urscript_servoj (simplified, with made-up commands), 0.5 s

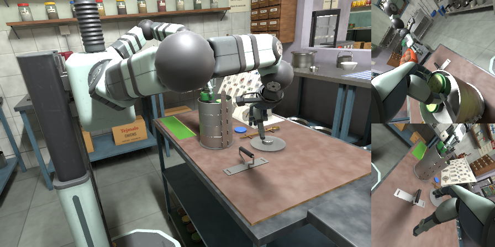R joints 140 72 41 106 51 -34 -116, 443 -309 976, 1 1 -100, 37 93 1, 81, tips 13 -10 103, 20 89 104, 5 90 105, -8 34 55. L joints 121 31 67 106 35 -29 -87, 439 8 1019, -1 -1 -100, -1 100 -1, 32, tips 12 -9 105, 12 -69 105, 5 -38 53, -8 -35 47. Torso joints 719. Base. Camera 32 -829 1268, 32 87 -37, 92 -37 -9
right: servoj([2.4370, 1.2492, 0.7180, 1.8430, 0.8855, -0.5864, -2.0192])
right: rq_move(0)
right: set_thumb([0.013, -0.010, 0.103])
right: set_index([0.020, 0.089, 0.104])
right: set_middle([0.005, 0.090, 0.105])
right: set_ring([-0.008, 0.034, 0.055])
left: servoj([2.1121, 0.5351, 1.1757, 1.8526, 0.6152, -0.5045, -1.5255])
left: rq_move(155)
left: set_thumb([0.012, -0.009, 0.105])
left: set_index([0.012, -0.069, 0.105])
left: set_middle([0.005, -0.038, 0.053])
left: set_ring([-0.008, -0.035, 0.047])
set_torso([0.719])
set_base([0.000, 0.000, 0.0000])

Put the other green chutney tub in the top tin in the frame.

right: servoj([2.4358, 1.2483, 0.7179, 1.8412, 0.8842, -0.5875, -2.0196])
right: set_thumb([0.013, -0.011, 0.103])
left: servoj([2.0705, 0.5289, 1.1824, 1.8555, 0.6266, -0.4646, -1.5465])
left: rq_move(202)
left: set_thumb([0.013, -0.028, 0.102])
left: set_index([0.014, -0.052, 0.103])
left: set_ring([-0.008, -0.036, 0.047])
set_base([0.000, 0.000, -0.0005])
